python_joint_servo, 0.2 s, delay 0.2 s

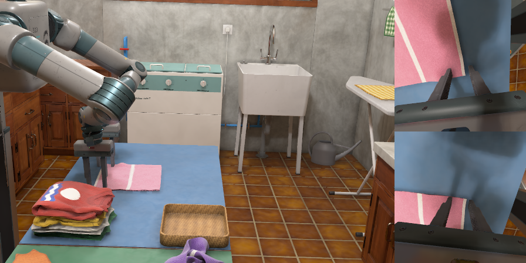R joints 72 24 -126 130 -135 73 31, 333 -103 794, 5 0 -100, -100 2 -5, 45. L joints 57 32 -109 132 -138 86 17, 320 114 794, 5 0 -100, -100 2 -5, 45. Torso joints 810. Base. Camera 689 -1603 1476, 0 96 -30, 100 1 3
right.servo_j([1.256, 0.412, -2.198, 2.266, -2.362, 1.269, 0.546])
right.gripper.move(0.045)
left.servo_j([0.993, 0.550, -1.906, 2.301, -2.414, 1.492, 0.295])
left.gripper.move(0.045)
torso.move(0.810)
base.move(0.000, 0.000, 0.000)

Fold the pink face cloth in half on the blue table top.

right.servo_j([1.259, 0.414, -2.196, 2.253, -2.359, 1.260, 0.535])
right.gripper.move(0.026)
left.servo_j([0.995, 0.551, -1.904, 2.284, -2.413, 1.481, 0.283])
left.gripper.move(0.026)
